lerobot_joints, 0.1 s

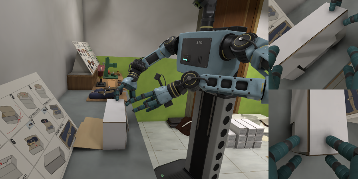R joints 39 43 -59 121 33 -67 79, 493 -70 103, 56 33 -76, 83 -30 48, 40, tips 19 -28 131, 19 27 131, -19 29 131, -19 -28 131. L joints 35 65 -58 130 38 -35 96, 472 101 140, 60 -57 -56, -79 -52 -32, 109, tips 18 63 133, 19 -62 132, -19 -62 133, -19 62 133. Torso joints 682. Base. Camera 782 651 381, -43 -86 -26, -90 43 4
{"right_j1.pos": 38.7, "right_j2.pos": 43.2, "right_j3.pos": -58.5, "right_j4.pos": 121.0, "right_j5.pos": 32.7, "right_j6.pos": -66.8, "right_j7.pos": 79.0, "right_grip.pos": 35, "right_thumb_x.pos": 18.9, "right_thumb_y.pos": -28.3, "right_thumb_z.pos": 131.5, "right_index_x.pos": 18.6, "right_index_y.pos": 27.4, "right_index_z.pos": 130.7, "right_middle_x.pos": -18.6, "right_middle_y.pos": 28.5, "right_middle_z.pos": 131.4, "right_ring_x.pos": -18.6, "right_ring_y.pos": -28.3, "right_ring_z.pos": 131.1, "left_j1.pos": 35.1, "left_j2.pos": 65.1, "left_j3.pos": -58.4, "left_j4.pos": 130.2, "left_j5.pos": 38.3, "left_j6.pos": -35.4, "left_j7.pos": 95.6, "left_grip.pos": 97, "left_thumb_x.pos": 18.4, "left_thumb_y.pos": 62.7, "left_thumb_z.pos": 132.6, "left_index_x.pos": 18.6, "left_index_y.pos": -62.3, "left_index_z.pos": 132.4, "left_middle_x.pos": -18.6, "left_middle_y.pos": -62.4, "left_middle_z.pos": 132.6, "left_ring_x.pos": -18.6, "left_ring_y.pos": 61.9, "left_ring_z.pos": 132.9, "t1.pos": 682.1, "forward.pos": 0.0, "left.pos": 0.0, "turn_left.pos": 0.0}

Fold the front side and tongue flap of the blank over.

{"right_j1.pos": 38.8, "right_j2.pos": 42.9, "right_j3.pos": -58.7, "right_j4.pos": 120.5, "right_j5.pos": 33.3, "right_j6.pos": -66.9, "right_j7.pos": 78.7, "right_grip.pos": 22, "right_thumb_x.pos": 18.9, "right_thumb_y.pos": -28.2, "right_thumb_z.pos": 131.5, "right_index_x.pos": 18.6, "right_index_y.pos": 18.1, "right_index_z.pos": 129.1, "right_middle_x.pos": -18.6, "right_middle_y.pos": 28.5, "right_middle_z.pos": 131.5, "right_ring_x.pos": -18.6, "right_ring_y.pos": -28.3, "right_ring_z.pos": 131.0, "left_j1.pos": 47.8, "left_j2.pos": 61.4, "left_j3.pos": -62.5, "left_j4.pos": 125.4, "left_j5.pos": 56.2, "left_j6.pos": -43.9, "left_j7.pos": 76.2, "left_grip.pos": 100, "left_thumb_x.pos": 18.4, "left_thumb_y.pos": 66.2, "left_thumb_z.pos": 131.3, "left_index_x.pos": 18.6, "left_index_y.pos": -66.2, "left_index_z.pos": 131.0, "left_middle_x.pos": -18.6, "left_middle_y.pos": -65.8, "left_middle_z.pos": 131.2, "left_ring_x.pos": -18.6, "left_ring_y.pos": 66.1, "left_ring_z.pos": 131.6, "t1.pos": 681.8, "forward.pos": 0.2, "left.pos": 0.1, "turn_left.pos": 0.0}
